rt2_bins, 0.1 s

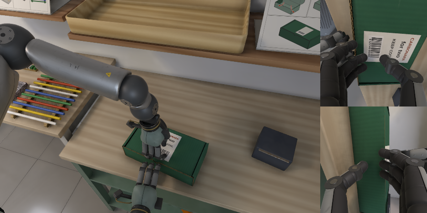R 436 41 56, 93 29 -23, 24 3 97, 19, tips 0 -20 145, 23 17 146, 0 18 147, -23 17 147. L 503 36 110, 9 -11 -99, 100 0 9, 21, tips 0 20 145, 23 -37 150, 0 -19 147, -23 -19 147. Base. Camera 179 -173 763, 57 35 -75, 46 -88 -6

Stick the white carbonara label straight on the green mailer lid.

0 124 119 136 128 127 132 182 128 125 128 128 131 128 128 131 128 128 130 128 130 142 136 129 128 128 174 128 129 128 128 132 128 128 127 128 128 127 128 128 128 128
